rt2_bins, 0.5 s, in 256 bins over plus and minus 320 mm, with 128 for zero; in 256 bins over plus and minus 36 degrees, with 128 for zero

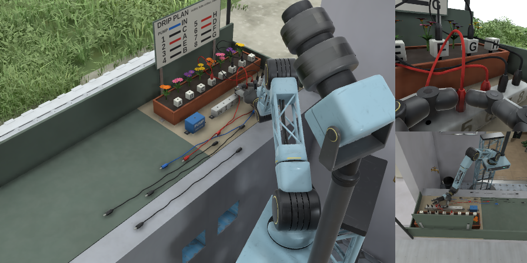R 573 -828 974, 66 -75 -9, -75 -66 1, 7, tips 0 -16 157, 30 105 172, 0 15 160, -30 102 173. Camera -88 957 2276, 36 -67 -65, -88 -47 0

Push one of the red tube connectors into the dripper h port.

0 125 131 130 128 128 128 216 128 125 129 128 132 125 128 133 130 128 132 125
